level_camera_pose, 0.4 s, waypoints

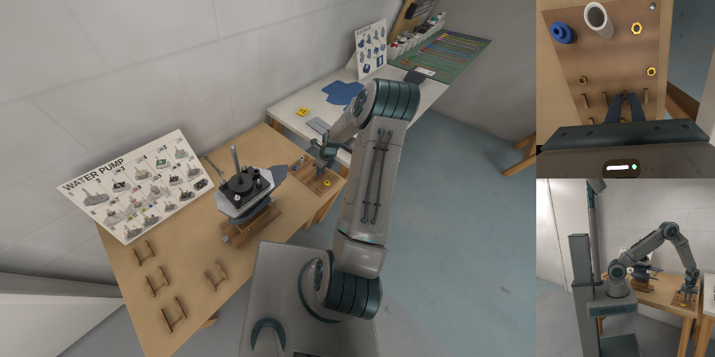R 261 722 547, -1 100 0, 74 0 67, 15. Base. Head 9 55. Camera 740, 0 82 58, 100 0 0
R565680387499600500574500567015 B500500500 E500500

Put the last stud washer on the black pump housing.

R565672386499600500574500567012
